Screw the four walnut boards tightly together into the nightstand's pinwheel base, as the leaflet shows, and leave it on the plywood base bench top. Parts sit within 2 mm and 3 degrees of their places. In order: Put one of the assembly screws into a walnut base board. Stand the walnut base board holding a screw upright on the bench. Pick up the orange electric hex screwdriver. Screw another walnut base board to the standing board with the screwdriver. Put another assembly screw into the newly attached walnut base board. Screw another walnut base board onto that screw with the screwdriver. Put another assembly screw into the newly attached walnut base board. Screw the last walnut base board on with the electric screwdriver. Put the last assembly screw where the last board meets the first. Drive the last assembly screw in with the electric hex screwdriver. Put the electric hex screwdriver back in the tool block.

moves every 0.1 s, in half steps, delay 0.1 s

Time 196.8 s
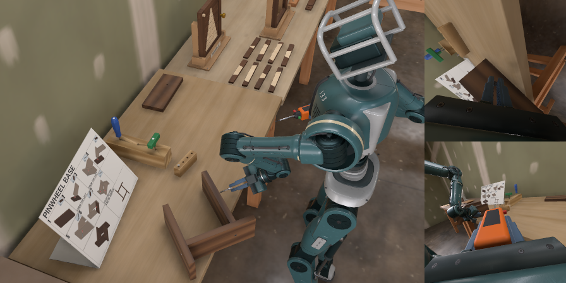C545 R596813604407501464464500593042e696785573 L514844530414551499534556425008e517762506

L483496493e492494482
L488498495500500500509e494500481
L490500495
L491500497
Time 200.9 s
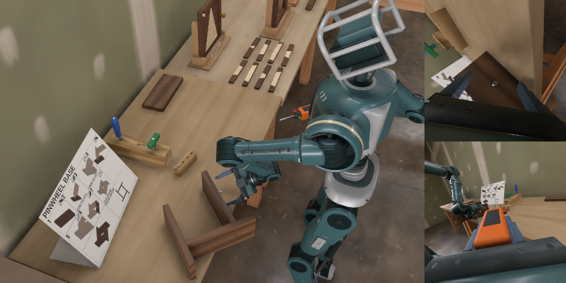C545 R596813604407501464464500593042e696785573 L505844526414551498535556425105e514760497

hold
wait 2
L507498502
L520494504
L532488509502498499500
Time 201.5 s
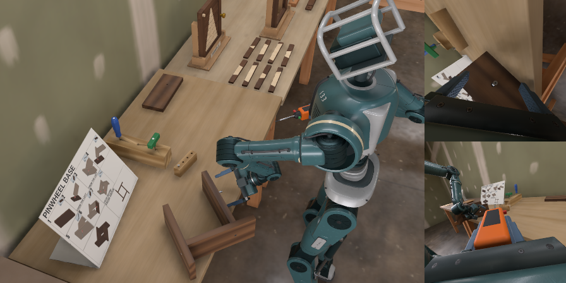C545 R596813604407501464464500593042e696785573 L506844526414551498535556425110e514760497

L539482511504496501500
L530472509509488503500
L512460505518480505500
L493452498523474505500
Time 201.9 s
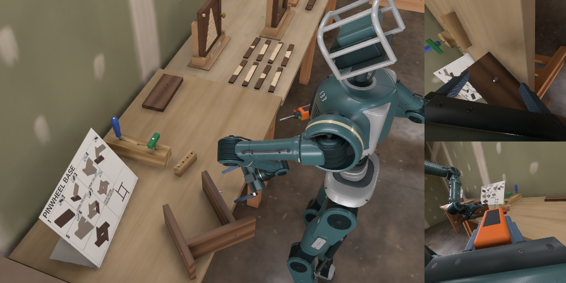C545 R596813604407500464464500593042e696785573 L513839528414550496538560430110e515761500

L487452492525472507500
L486454488525472507500
L485456486525474507500
L484458482525474507500e494494460
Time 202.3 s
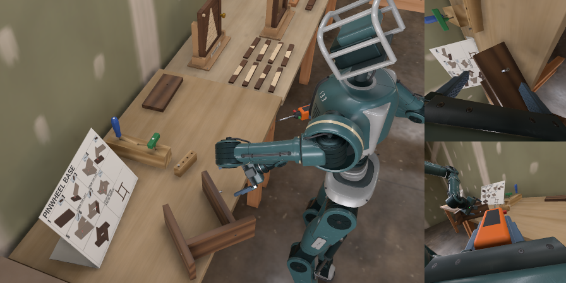C545 R596813604407500464464500593042e696785573 L510828526413548487548575454110e513758493

L483460478526472509500e493494458
L481462474526472509500e494484468
L480462475525472507500e493470479
L481464472525472507500e491462480
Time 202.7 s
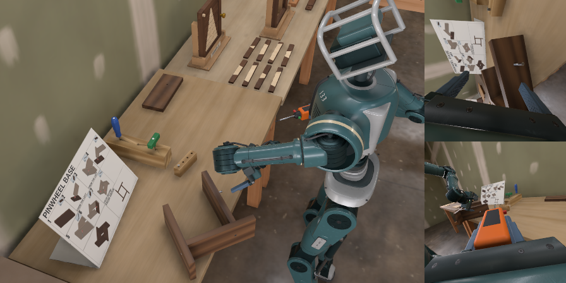C545 R596813604407500464464500593042e696785573 L507820521414546480550583476110e512756487

L480464471525472507500e494466473
L479466467525472507500e497474463
L478468465525472507500e498478454
L478470463525474507500e502480453
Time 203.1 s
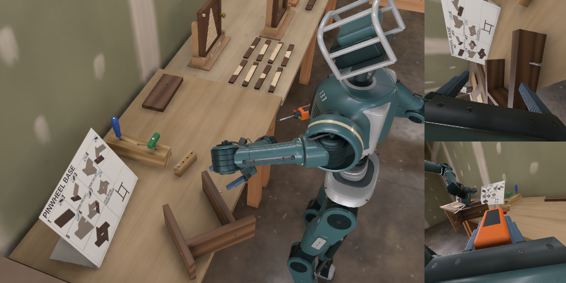C545 R596813604407500464464500593042e696785573 L502812514417548470548588506110e510748478

L475470462525472507500e504482446
L475472460525472507500
L474474458525472507500
L474476456525474507500
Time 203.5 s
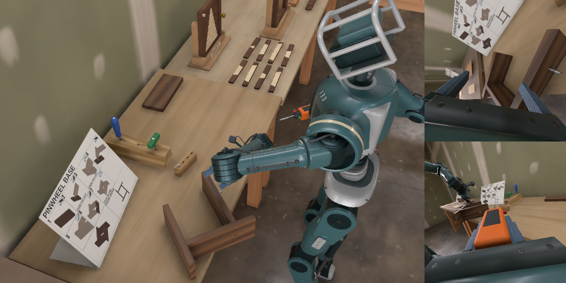C545 R596813604407501464464500593042e696785573 L497806505421550463540586532110e512744466

L472476452525472507500
L472478450525472507500
L471478448525472507500
L471480446525474507500
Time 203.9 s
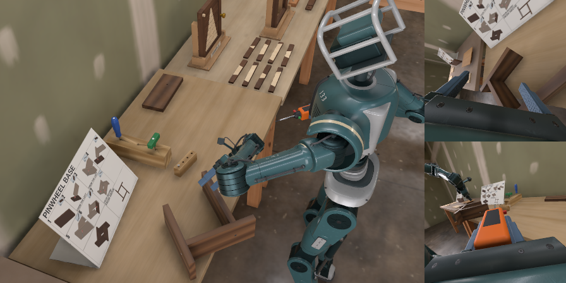C545 R596813604407500464464500593042e696785573 L492802496426553459529580552110e515742455

L469482443525474507500
L467484441525472507500
L466484439525472507500
L466486439525472507500
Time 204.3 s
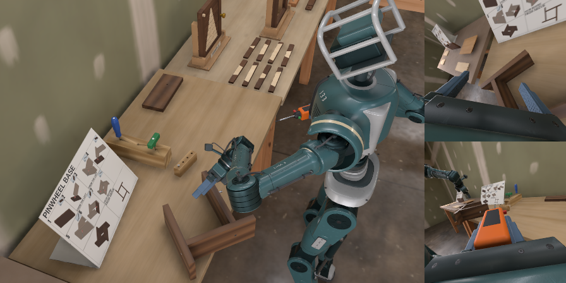C545 R596813604407500464464500593042e696785573 L485798484432558455513570571110e522740440

L465488436525472507500
L463488434525474507500
L461490430525474507500
L461490430525472507500
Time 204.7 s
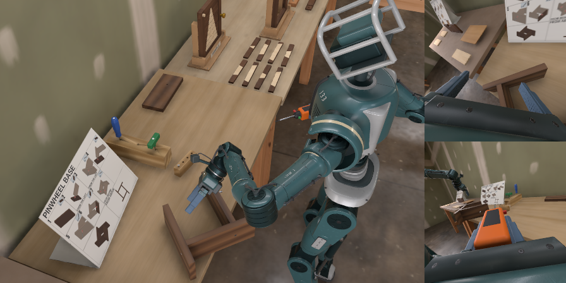C545 R596813604407500464464500593042e696785573 L477795468439564454492553584110e534740426

L461492428525472507500
L460492425525472507500
L459494423525474507500
L456496421525474507500
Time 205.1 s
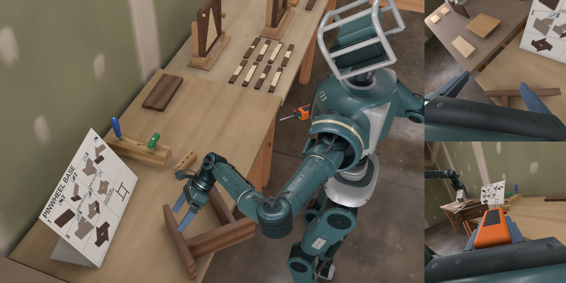C545 R596813604407500464464500593042e696785573 L469794454445570454474538589110e541740420

L456496420525472507500
L455498418525472507500
L455500416525474507500
L453502412525474507500
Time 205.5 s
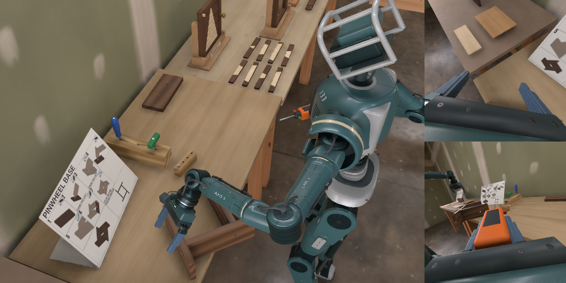C545 R596813604407500464464500593042e696785573 L460793437450576458455519587110e546740416

L453504412523474505500
L456504421521478506500
L466504437516484505500
L478502457509488503500
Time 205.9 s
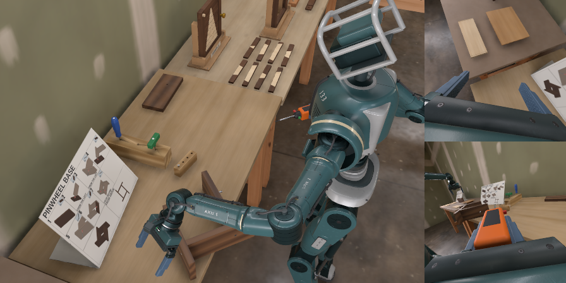C545 R596813604407501464464500593042e696785573 L450794418454581463439502579110e547740416

L490500482
hold
hold
L500500500
